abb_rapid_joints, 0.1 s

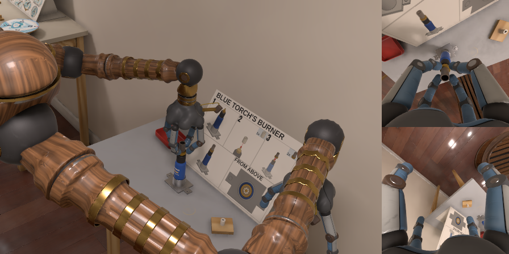R joints 74 75 -85 101 76 -98 -65, 635 -508 267, 0 0 -100, 0 100 0, 195, tips 0 -110 179, 109 0 179, 0 109 179, -109 0 179. L joints 23 58 -77 92 57 -102 172, 681 10 169, 0 0 -100, 35 -94 0, 32, tips 0 26 178, 25 0 179, 0 -26 179, -26 0 179. Torso joints 489. Base. Camera -116 -928 1107, 54 62 -57, 78 -61 8
T_ROB_R: MoveAbsJ [73.7,75.2,-84.6,100.7,76.2,-97.8,-64.6], vmax, fine, tool0;
T_ROB_R: g_MoveTo 195.4;
T_ROB_R: Set_thumb [0.0,-109.6,178.9];
T_ROB_R: Set_index [109.4,0.0,179.0];
T_ROB_R: Set_middle [0.0,109.4,179.0];
T_ROB_R: Set_ring [-109.4,0.0,179.0];
T_ROB_L: MoveAbsJ [22.9,58.0,-76.6,91.9,57.3,-102.3,171.7], vmax, fine, tool0;
T_ROB_L: g_MoveTo 32.2;
T_ROB_L: Set_thumb [0.0,25.9,178.5];
T_ROB_L: Set_index [25.3,-0.1,178.6];
T_ROB_L: Set_middle [-0.4,-26.0,179.1];
T_ROB_L: Set_ring [-25.5,0.3,178.9];
Set_torso [489.2];
Set_base [0.0,0.0,0.0];

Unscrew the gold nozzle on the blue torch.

T_ROB_L: MoveAbsJ [23.5,60.2,-79.2,92.0,59.7,-100.4,152.2], vmax, fine, tool0;
T_ROB_L: g_MoveTo 32.3;
T_ROB_L: Set_thumb [0.0,26.0,178.5];
T_ROB_L: Set_index [25.1,-0.2,178.5];
T_ROB_L: Set_middle [-0.2,-25.8,179.2];
T_ROB_L: Set_ring [-26.1,0.6,178.8];
Set_base [0.0,-0.1,0.0];
